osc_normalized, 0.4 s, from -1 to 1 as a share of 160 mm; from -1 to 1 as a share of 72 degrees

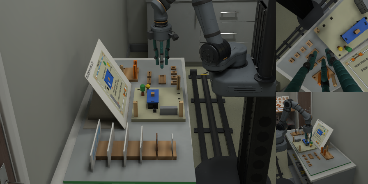R 386 -73 154, -2 0 -100, -4 100 0, 36. Base. Camera 334 1670 958, 9 -87 -48, -100 -8 -4

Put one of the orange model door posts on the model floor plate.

[0.605, -0.331, -0.006, -0.002, -0.009, -0.001, 0.44, 0.000, 0.000, 0.000]
